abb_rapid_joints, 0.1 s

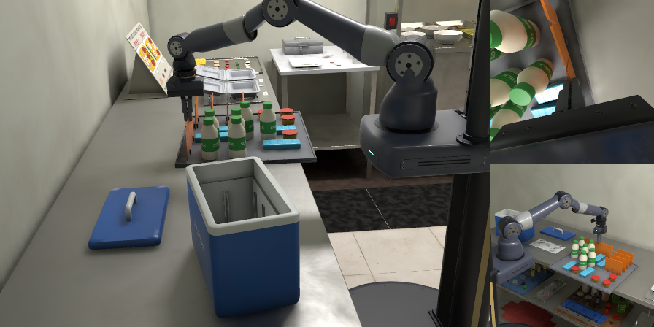R joints 25 74 31 0 75 -113, 659 -278 109, 0 0 -100, 100 -4 0, 2. Torso joints 582. Base. Camera 545 1340 629, -3 -92 -39, -100 5 -4
MoveAbsJ [24.8,73.8,30.8,0.0,75.2,-112.8], vmax, fine, tool0;
g_MoveTo 2.3;
Set_torso [581.6];
Set_base [0.0,0.0,0.0];

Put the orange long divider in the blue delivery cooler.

MoveAbsJ [24.8,73.7,30.5,-0.1,75.6,-112.8], vmax, fine, tool0;
g_MoveTo 0.4;
Set_base [0.0,0.2,0.0];
